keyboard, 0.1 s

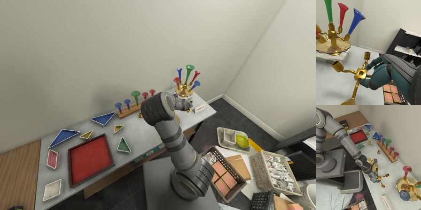R 217 637 529, -14 89 44, 97 3 24, 13, tips 11 21 104, 17 55 106, 6 38 53. Camera 769, 2 76 65, 100 -3 0

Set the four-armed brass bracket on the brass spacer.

> a6 r5 s5 e4 x13
